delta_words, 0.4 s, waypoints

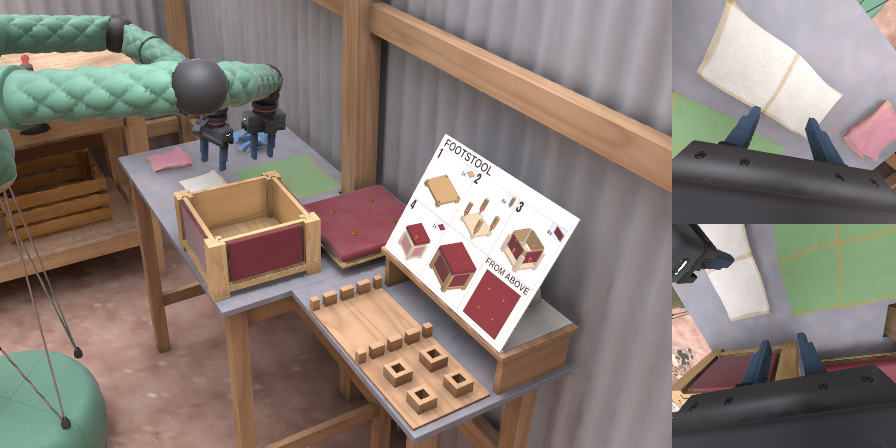R -199 935 1859, -9 99 -5, 87 11 48, 37. L -351 1011 1953, -10 100 -1, -78 -7 62, 64. Base. Camera 1103, 0 53 85, 100 -1 0

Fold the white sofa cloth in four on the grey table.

R right 30 up 44 near 26 tipaway 3 tipright 5 L left 6 down 5 near 29 cw 22 tipright 6 B500500500
